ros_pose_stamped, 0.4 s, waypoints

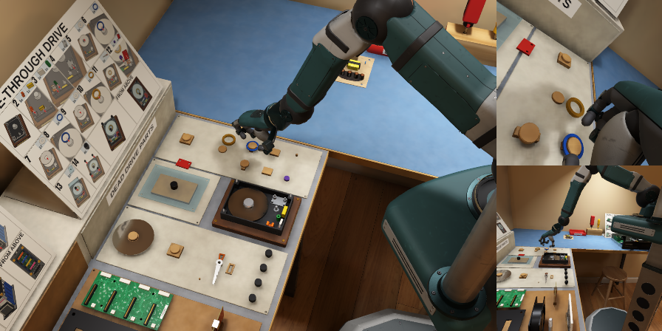R 556 303 29, 1 1 -100, 87 50 1, 26, tips 16 18 106, 16 76 108, 6 43 74. Base. Camera -340 606 1145, 59 -19 -79, -31 -95 0
pose: {position: {x: 0.5559, y: 0.3034, z: 0.0293}, orientation: {x: 0.500, y: 0.866, z: 0.005, w: 0.003}}
gripper: {position: 0.0261}
thumb: {thumb_x: 0.0164, thumb_y: 0.0184, thumb_z: 0.1062}
index: {index_x: 0.0162, index_y: 0.0758, index_z: 0.1078}
middle: {middle_x: 0.0063, middle_y: 0.0432, middle_z: 0.0738}
base: {forward: 0.0000, left: 0.0000, turn_left: 0.000}

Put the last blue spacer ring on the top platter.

pose: {position: {x: 0.5699, y: 0.2977, z: 0.0192}, orientation: {x: 0.508, y: 0.862, z: 0.000, w: 0.000}}
gripper: {position: 0.0258}
thumb: {thumb_x: 0.0165, thumb_y: 0.0185, thumb_z: 0.1061}
index: {index_x: 0.0162, index_y: 0.0757, index_z: 0.1077}
middle: {middle_x: 0.0063, middle_y: 0.0432, middle_z: 0.0739}
base: {forward: 0.0002, left: 0.0000, turn_left: 0.000}
